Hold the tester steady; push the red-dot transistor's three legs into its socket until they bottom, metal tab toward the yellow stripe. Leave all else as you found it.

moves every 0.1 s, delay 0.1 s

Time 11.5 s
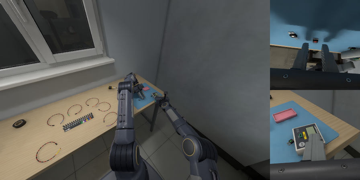C539 R555650410497532595600500503000e560605281 L520655405551570450570500571024e485590359

L500503498
hold
hold
L500499499500500500476
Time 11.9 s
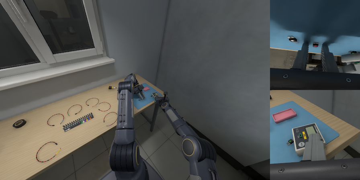C539 R555650411497532595600500503000e560606281 L520656405551570450570500571024e485590360

hold
hold
hold
hold
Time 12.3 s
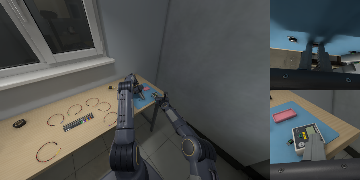C539 R555650411497532595600500503000e560606281 L520656405551570449570500571009e485590360

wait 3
L500497499
L500495499
L500491499501501499500
L501488499503502498500
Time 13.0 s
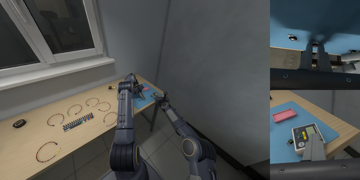C539 R555650411497532595600500503000e560606281 L520654405551570449571500571009e485590359

L502484499507505495500
L504482500513508491500
L505481501520513487500
L506482501525516485500
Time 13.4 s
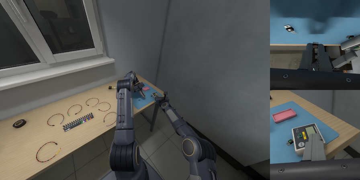C539 R555650411497532595600500503000e560606281 L522648405554572456577479560009e483582356

L508483502527518485500
L509483503528518486500
L511485503529518487500
L512486503529519488500
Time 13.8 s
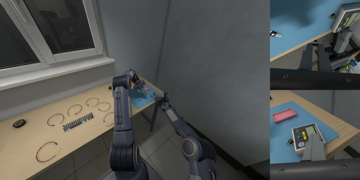C539 R555650411497532595600500503000e560606281 L525641407560575471580445524009e479573350

L513488504530519490500
L514490505530519491500
L516492505530519493500
L517493505531519494500
